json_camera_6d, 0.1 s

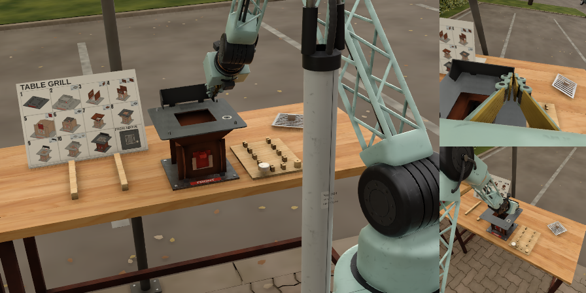R -22 -187 1876, -21 25 95, 96 -15 25, 2. Camera 852, -5 -90 -42
{"arm": {"position": [-0.022, -0.187, 1.876], "rotation": [-0.201, -0.957, 0.209, 0.958, -0.147, 0.247], "gripper": 0.002}}

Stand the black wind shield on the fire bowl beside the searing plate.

{"arm": {"position": [-0.023, -0.188, 1.876], "rotation": [-0.197, -0.958, 0.211, 0.958, -0.142, 0.250], "gripper": 0.000}}
